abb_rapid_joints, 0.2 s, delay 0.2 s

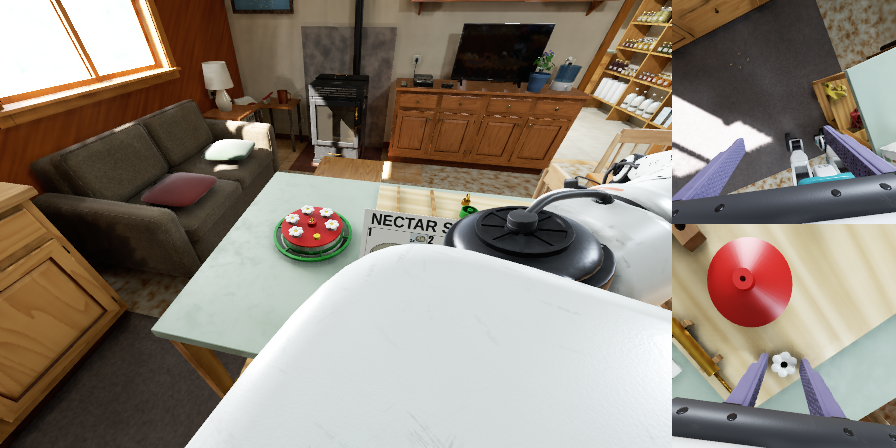R joints 75 133 -130 50 -44 63 -70, -205 -743 28, 0 0 -100, -49 -87 0, 52. L joints 145 24 -124 74 -42 99 -141, 464 177 409, 0 0 -100, 0 -100 0, 128. Torso joints 398. Base. Head -62 40. Camera 110 -75 526, 36 -68 -64, -88 -47 0
T_ROB_R: MoveAbsJ [74.5,133.3,-129.5,49.8,-44.4,62.5,-70.2], vmax, fine, tool0;
T_ROB_R: g_MoveTo 51.6;
T_ROB_L: MoveAbsJ [144.9,23.5,-124.0,73.6,-41.9,99.4,-141.3], vmax, fine, tool0;
T_ROB_L: g_MoveTo 128.0;
Set_torso [397.5];
Set_base [0.0,0.0,0.0];
Set_head [-62.0,40.0];

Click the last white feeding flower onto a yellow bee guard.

T_ROB_R: g_MoveTo 24.6;
Set_base [-0.1,0.0,0.0];
Set_head [-61.9,39.9];
